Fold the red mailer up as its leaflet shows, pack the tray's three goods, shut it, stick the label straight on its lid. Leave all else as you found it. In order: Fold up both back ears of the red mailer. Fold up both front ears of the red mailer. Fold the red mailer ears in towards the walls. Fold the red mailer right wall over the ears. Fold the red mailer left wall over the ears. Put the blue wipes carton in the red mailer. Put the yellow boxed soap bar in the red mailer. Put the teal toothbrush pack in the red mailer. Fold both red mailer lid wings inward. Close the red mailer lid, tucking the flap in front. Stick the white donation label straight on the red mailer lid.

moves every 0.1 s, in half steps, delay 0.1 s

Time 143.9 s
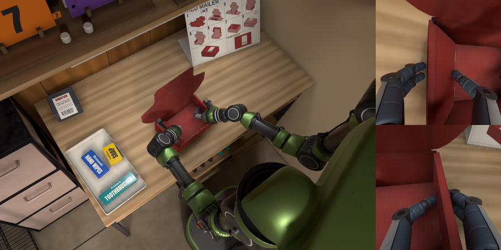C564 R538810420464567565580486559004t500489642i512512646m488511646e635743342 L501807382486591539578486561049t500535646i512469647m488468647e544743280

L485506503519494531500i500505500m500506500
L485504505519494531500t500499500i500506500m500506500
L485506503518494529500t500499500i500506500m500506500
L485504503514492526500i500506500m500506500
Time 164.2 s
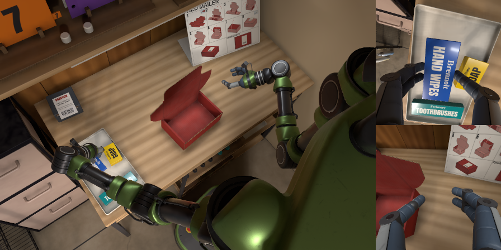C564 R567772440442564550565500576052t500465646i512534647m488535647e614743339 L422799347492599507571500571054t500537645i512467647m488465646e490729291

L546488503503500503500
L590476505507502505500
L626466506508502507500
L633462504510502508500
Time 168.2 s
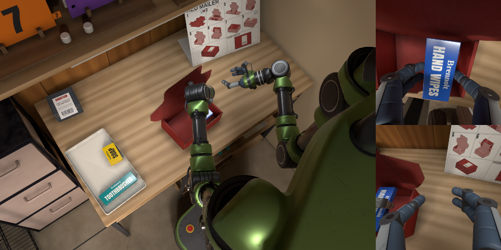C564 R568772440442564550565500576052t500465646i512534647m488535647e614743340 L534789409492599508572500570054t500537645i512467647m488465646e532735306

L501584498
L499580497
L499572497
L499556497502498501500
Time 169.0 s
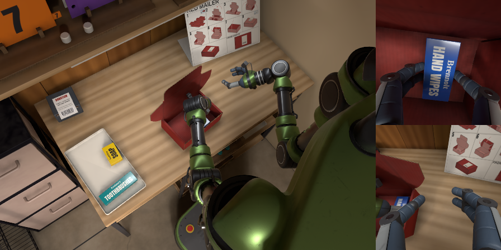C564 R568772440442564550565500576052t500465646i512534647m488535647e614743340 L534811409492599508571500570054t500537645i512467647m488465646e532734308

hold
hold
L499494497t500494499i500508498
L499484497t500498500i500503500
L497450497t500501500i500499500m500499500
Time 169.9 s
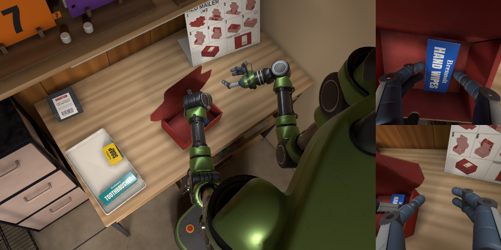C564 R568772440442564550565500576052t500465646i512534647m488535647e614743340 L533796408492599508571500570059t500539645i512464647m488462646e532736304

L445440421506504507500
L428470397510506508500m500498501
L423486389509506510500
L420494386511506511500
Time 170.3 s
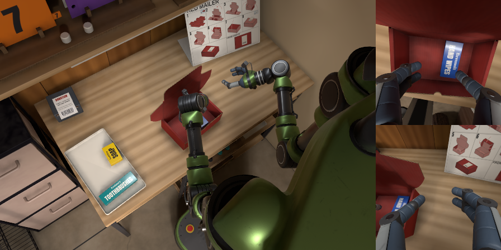C564 R568772440442564550565500576052t500465646i512534647m488535647e614743340 L524786395489599513573499569067t500543645i512459647m488458646e531741289

L420496386511506511500
L422496386511506511500
L422496386511506511500
L421496388511506511500
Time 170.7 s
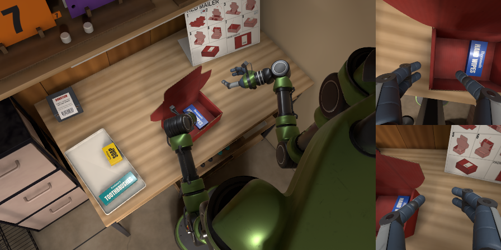C564 R568772440442564550565500576052t500465646i512534647m488535647e614743340 L508785374483596521576499565067t500543645i512458647m488458647e534743270

L416498390509506510500
L407502402507506509500
L397506417505506508500
L383512442502506505500
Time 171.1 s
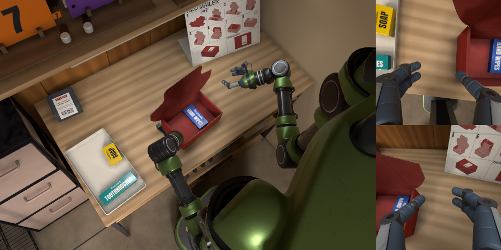C564 R568772440442564550565500576052t500465646i512534647m488535647e614743340 L495785358480594526578499563067t500543645i512458647m488458647e540743261

L374518466499506502500
L369524490496506499500
L367528507494506498500
L367528517493506497500
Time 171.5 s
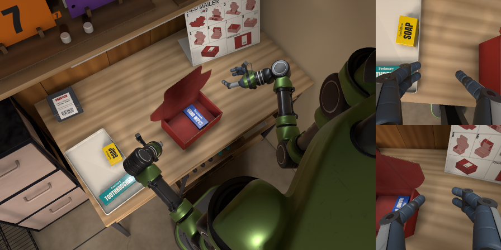C564 R568772440442564550565500576052t500465646i512534647m488535647e614743340 L473789353480594527580499560067t500543645i512458647m488458647e532743271

L368528520493506497500
L370528521493506497500
L374532520493506495500
L402546516
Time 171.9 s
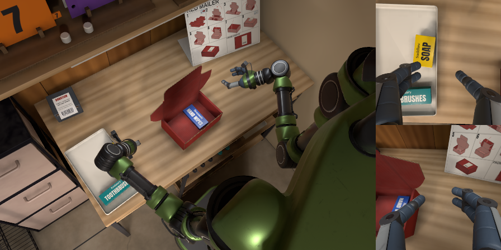C564 R567772440442564550565500576052t500465646i512534647m488535647e614743340 L450794357484596524583500556067t500543645i512458647m488458647e512739284

L434556509496502499500
L471546504
L489524500
R503498497
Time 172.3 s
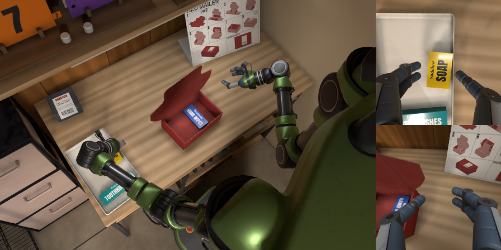C564 R567772440442564550565500576052t500465646i512534647m488535647e614743339 L439803359486596522583500555067t500543645i512458647m488458647e504736289

hold
hold
hold
hold
hold
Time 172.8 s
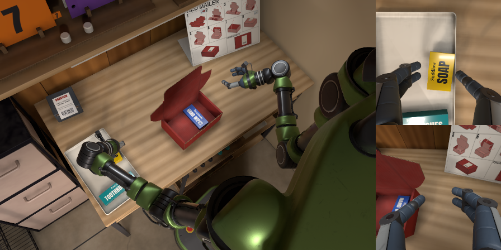C564 R567772440442564550565500576052t500465646i512534647m488535647e614743339 L439803359485596522583500555067t500543645i512458647m488458647e504736289

L503498499
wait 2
L521498474500502500500
L536498452
L536498452
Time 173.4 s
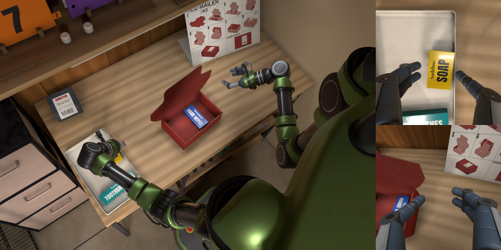C564 R567772440442564550565500576052t500465646i512534647m488535647e614743339 L442803355485596522584500555067t500543645i512458647m488458647e507737286

hold
L508498490
hold
hold
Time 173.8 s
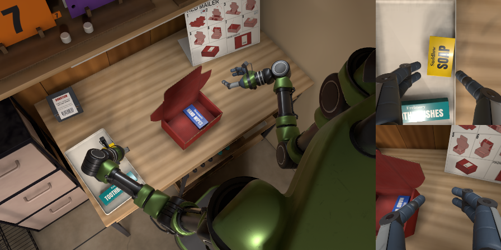C564 R568772440442564550565500576052t500465646i512534647m488535647e614743339 L444803352485596522584500555067t500543645i512458647m488458647e510739284

hold
L482498525
L467498547
L469498548
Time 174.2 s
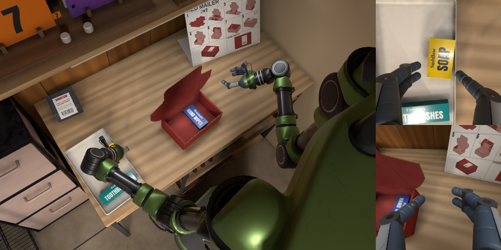C564 R568772440442564550565500576052t500465646i512534647m488535647e614743339 L442803355485596522584500555067t500543645i512458647m488458647e507737287

L484498526
L495498507
hold
hold
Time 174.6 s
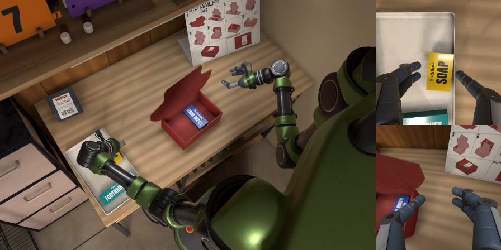C564 R567772440442564550565500576052t500465646i512534647m488535647e614743339 L439803359485596522584500554067t500543645i512458647m488458647e504735289

hold
hold
L505510493
L509520488
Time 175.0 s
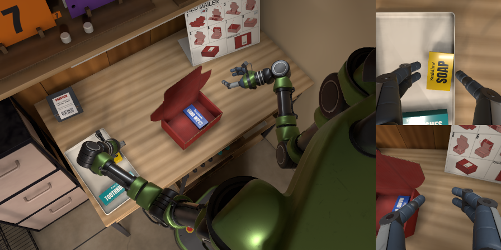C564 R567772440442564550565500576052t500465646i512534647m488535647e614743339 L439803359485596522584500554067t500543645i512458647m488458647e504736289

L509528487
L504524489
L494516489
L483508487
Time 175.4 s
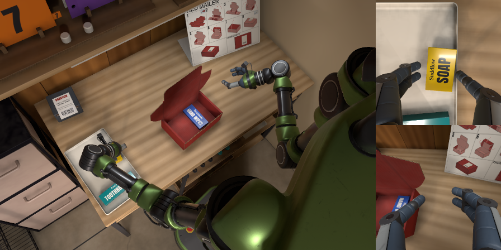C564 R568772440442564550565500576052t500465646i512534647m488535647e614743339 L440808357485596522584500554067t500543645i512458647m488458647e504736288

L476502484t500500501
L477500482
L485506488
L494512493t500499500
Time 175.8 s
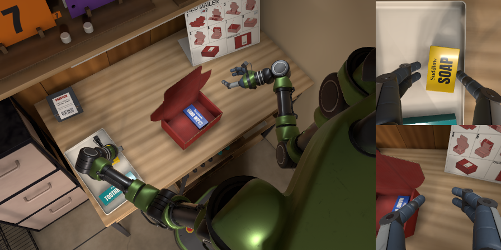C564 R567772440442564550565500576052t500465646i512534647m488535647e614743339 L436808354485596522584500555068t500543646i512458647m488458647e502735288

L503520499
L504520500
L504514501
hold
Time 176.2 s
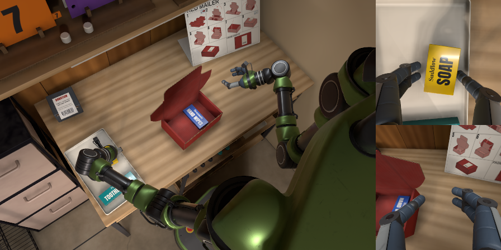C564 R568772440442564550565500576052t500465646i512534647m488535647e614743339 L436810355484596522584501555068t500543646i512458647m488457646e501734289

L504512500m500501501
Lm500502501
hold
hold
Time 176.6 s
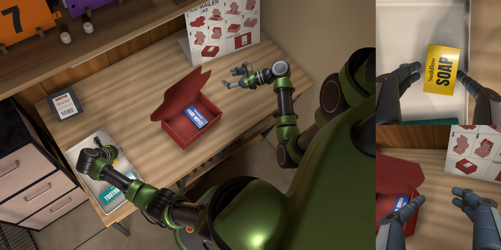C564 R568772440442564550565500576052t500465646i512534647m488535647e614743340 L436811355484596521584502555068t500543646i512458647m488457646e501735289

Lt500495500i500505500m500506501
hold
Lt500495500
Lt500501500i500505500
Li500505500
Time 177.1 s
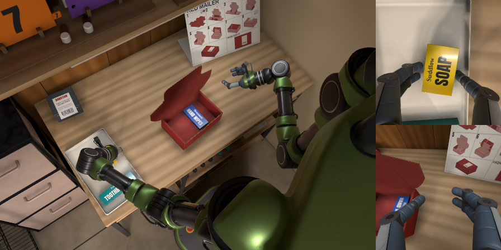C564 R568772440442564550565500576052t500465646i512534647m488535647e614743340 L436811355484596521584502555061t500538646i512463647m488457646e501735289

Lt500502500i500505500m500501501
Li500505500
Li500506500
hold
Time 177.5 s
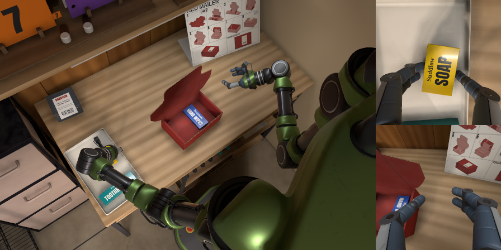C564 R568772440442564550565500576052t500465646i512534647m488535647e614743340 L436811355484596521584502555060t500540646i512468647m488457645e501735289

Li500502500
Lt500496499i500502499m500504501
Lt500492499i500504499m500506501
Lt500490499i500506499m500509501
Li500507498
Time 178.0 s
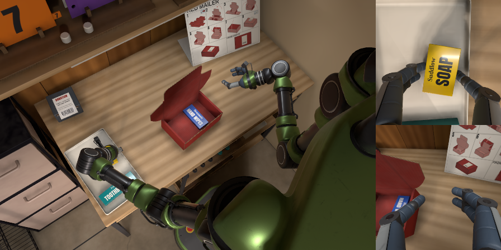C564 R568772440442564550565500576052t500465646i512534647m488535647e614743340 L436811355484596521584502555058t500538645i512469647m488457645e501735289

Lt500492499i500510498m500509501
Li500511498
L505496498m500509501
L504472500
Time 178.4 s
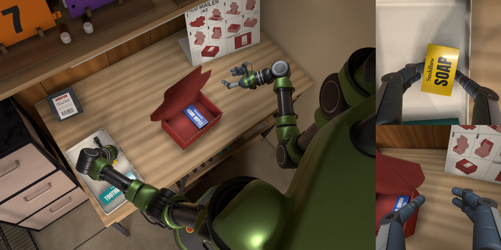C564 R568772440442564550565500576052t500465646i512534647m488535647e614743340 L436811355484596521584502555055t500536645i512469647m488459646e501735289

L504448500
L501426498
L503434497
L503458497
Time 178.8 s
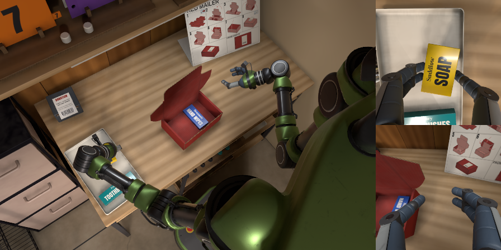C564 R567772440442564550565500576052t500465646i512534647m488535647e614743339 L436801355485596522584500555052t500536645i512469647m488466647e503736288

hold
hold
hold
hold
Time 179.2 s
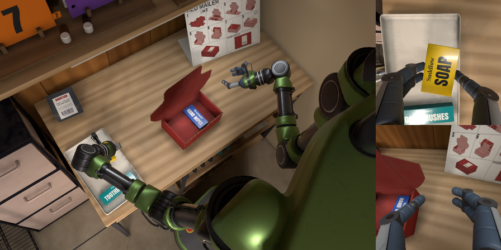C564 R567772440442564550565500576052t500465646i512534647m488535647e614743339 L437799355485596522584500555052t500536645i512469647m488466647e503736288

L545484494502496501500
L588468489504492501500
L623458485505490504500
L630454486507490505500
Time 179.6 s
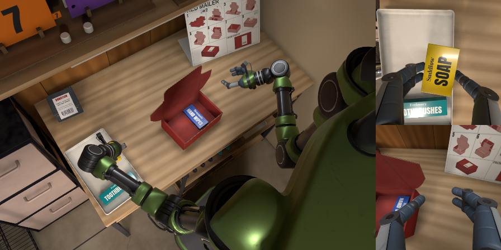C564 R567772440442564550565500576052t500465646i512534647m488535647e614743339 L448795354484596523582500558052t500536645i512469647m488466647e514740282

L632454486507490505500
L630456490506488502500
L630460501504488501500
L630466513504490501500
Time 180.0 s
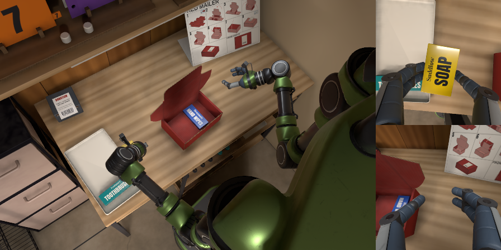C564 R568772440442564550565500576052t500465646i512534647m488535647e614743339 L470788352480595524578500563052t500536645i512469647m488466647e532743271

L627474532502490501500
L622484549501492498500
L613492567499492497500
L607500580500492496500
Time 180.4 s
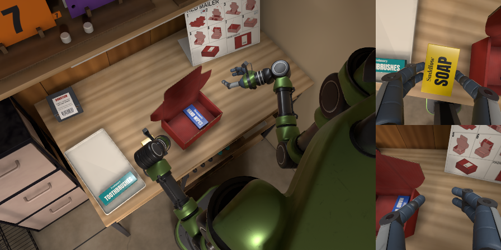C564 R568772440442564550565500576052t500465646i512534647m488535647e614743340 L491784360478595523574501567052t500537645i512469647m488466647e538743264

L603504589500492496500
L602504591498492495500
L600504592497494497500
L600504590497494497500
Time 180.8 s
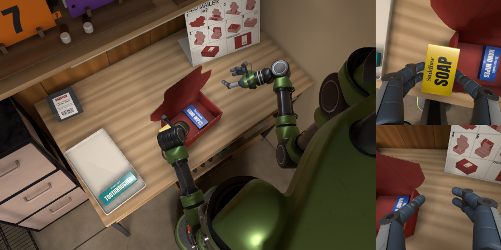C564 R567772440442564550565500576052t500465646i512534647m488535647e614743340 L508785375479596520571501571052t500537645i512469647m488466647e534743270

L600504590498494495500
L595504586498494495500
L567502560
L535500531
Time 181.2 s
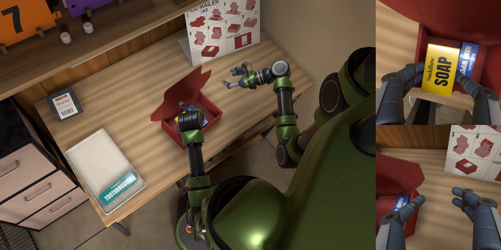C564 R568772440442564550565500576052t500465646i512534647m488535647e614743339 L524786390480596518568501573052t500537645i512469647m488466647e533742282

hold
hold
hold
hold
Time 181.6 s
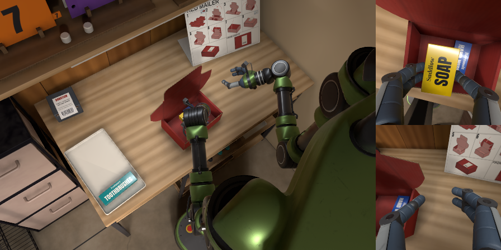C564 R568772440442564550565500576052t500465646i512534647m488535647e614743339 L526787391481596518568500573052t500537645i512469647m488466647e533742283

hold
hold
L499498497
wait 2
L500526496
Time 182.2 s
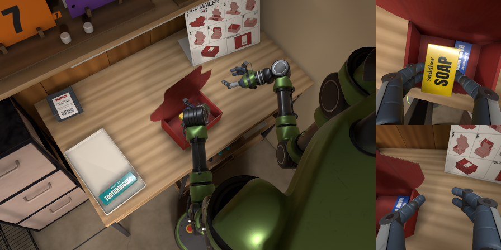C564 R568772440442564550565500576052t500465646i512534647m488535647e614743340 L525787391481596518568500573052t500537645i512469647m488466647e533742283

L499556497
L499580497500498500500
L501584498
L501580498
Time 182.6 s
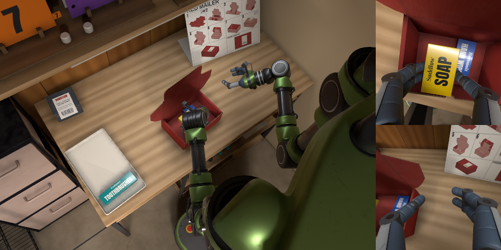C564 R568772440442564550565500576052t500465646i512534647m488535647e614743340 L525796391480597517568500574052t500537645i512469647m488466647e533742282

L501572496
L501556498
L501540496
L501522498
